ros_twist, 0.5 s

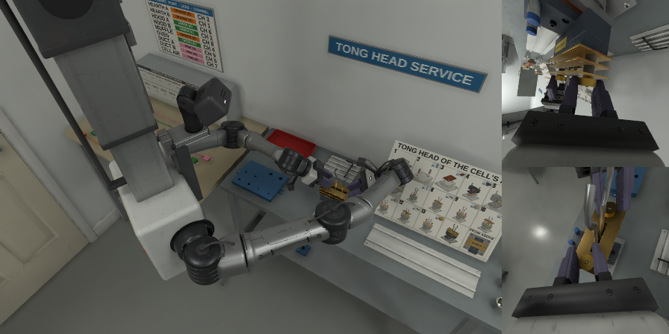R 615 -168 169, -66 44 -61, 56 83 0, 24. L 574 -78 168, 65 -44 -61, 56 83 0, 25. Base. Camera -13 -735 1215, 27 62 -74, 87 -48 -8

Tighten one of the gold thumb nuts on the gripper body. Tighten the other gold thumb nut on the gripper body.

right_twist: {linear: {x: 0.002, y: 0.001, z: -0.001}, angular: {x: -0.01, y: -0.01, z: -0.73}}
right_gripper: {position: 0.000}
left_twist: {linear: {x: -0.002, y: -0.002, z: -0.002}, angular: {x: 0.01, y: 0.01, z: -0.72}}
left_gripper: {position: 0.000}
cmd_vel: {linear: {x: 0.000, y: 0.000}, angular: {z: 0.000}}
